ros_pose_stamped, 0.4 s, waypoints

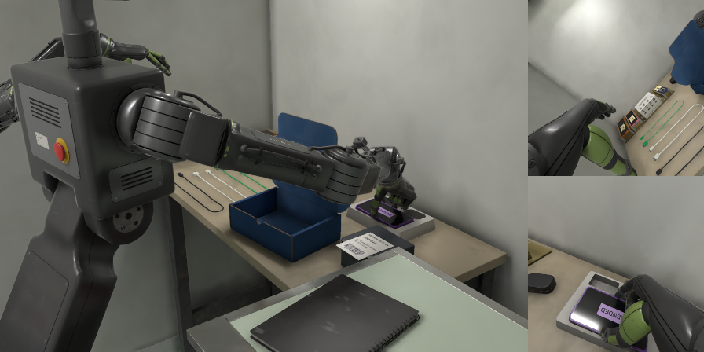R 677 -226 845, 4 36 -93, 98 -21 -4, 38, tips 15 11 125, 16 83 126, 7 45 63, -10 43 56, -22 42 51. L 401 395 1139, 40 -3 -92, -84 39 -38, 96, tips 15 12 123, 21 -106 124, 4 -106 125, -13 -107 122, -28 -104 102. Base. Camera -456 -968 1495, 63 67 -38, 72 -70 -3
right_pose: {position: {x: 0.6772, y: -0.2255, z: 0.8450}, orientation: {x: -0.768, y: -0.613, z: -0.131, w: 0.130}}
right_gripper: {position: 0.0380}
right_thumb: {thumb_x: 0.0155, thumb_y: 0.0108, thumb_z: 0.1245}
right_index: {index_x: 0.0156, index_y: 0.0827, index_z: 0.1256}
right_middle: {middle_x: 0.0065, middle_y: 0.0448, middle_z: 0.0630}
right_ring: {ring_x: -0.0101, ring_y: 0.0434, ring_z: 0.0557}
right_little: {little_x: -0.0219, little_y: 0.0416, little_z: 0.0507}
left_pose: {position: {x: 0.4005, y: 0.3954, z: 1.1390}, orientation: {x: -0.540, y: 0.817, z: -0.126, w: 0.160}}
left_gripper: {position: 0.0960}
left_thumb: {thumb_x: 0.0150, thumb_y: 0.0120, thumb_z: 0.1231}
left_index: {index_x: 0.0211, index_y: -0.1057, index_z: 0.1242}
left_middle: {middle_x: 0.0040, middle_y: -0.1062, middle_z: 0.1253}
left_ring: {ring_x: -0.0125, ring_y: -0.1069, ring_z: 0.1215}
left_little: {little_x: -0.0281, little_y: -0.1044, little_z: 0.1022}
base: {forward: 0.0000, left: 0.0000, turn_left: 0.000}

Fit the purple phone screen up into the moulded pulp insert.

right_pose: {position: {x: 0.6772, y: -0.2252, z: 0.8457}, orientation: {x: -0.768, y: -0.613, z: -0.131, w: 0.130}}
right_gripper: {position: 0.0450}
right_thumb: {thumb_x: 0.0154, thumb_y: 0.0039, thumb_z: 0.1245}
right_index: {index_x: 0.0154, index_y: 0.0894, index_z: 0.1255}
right_middle: {middle_x: 0.0065, middle_y: 0.0448, middle_z: 0.0640}
right_ring: {ring_x: -0.0101, ring_y: 0.0430, ring_z: 0.0558}
right_little: {little_x: -0.0212, little_y: 0.0408, little_z: 0.0513}
left_pose: {position: {x: 0.4000, y: 0.3957, z: 1.1392}, orientation: {x: -0.544, y: 0.814, z: -0.125, w: 0.160}}
base: {forward: -0.0005, left: -0.0002, turn_left: 0.000}
